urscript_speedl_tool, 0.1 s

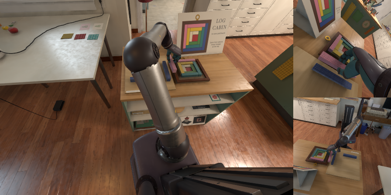R 178 468 620, -1 100 0, 99 1 13, 19, tips 15 30 124, 24 64 125, 6 64 125, -10 43 56, -22 41 51. Base. Camera 559, 0 83 55, 100 0 0

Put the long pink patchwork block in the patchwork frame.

speedl(in_tool([-0.018, 0.085, 0.011, 0.01, 0.00, 0.04]), a=5)
rq_move(244)
set_thumb([0.000, 0.000, 0.000])
set_index([0.000, 0.000, 0.000])
set_middle([0.000, 0.000, 0.000])
set_ring([0.000, 0.000, 0.000])
set_little([0.000, 0.000, 0.000])
set_base([0.000, 0.000, 0.00])
